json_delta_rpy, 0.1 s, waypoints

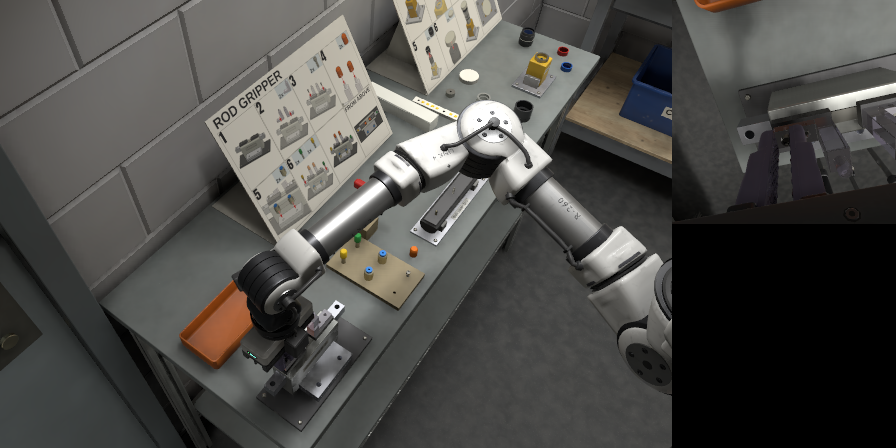R 585 392 987, 0 -1 -100, 33 -94 1, 11. Base. Camera 198 557 1854, 51 -35 -78, -56 -83 0

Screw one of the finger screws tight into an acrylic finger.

{"arm": {"position": {"x": -2.9, "y": -10.5, "z": 0.9}, "rotation": {"roll": 0.4, "pitch": -0.2, "yaw": 0.4}, "grip": 0.09}, "base": {"forward": -0.2, "left": 0.1, "turn_left": 0.1}}
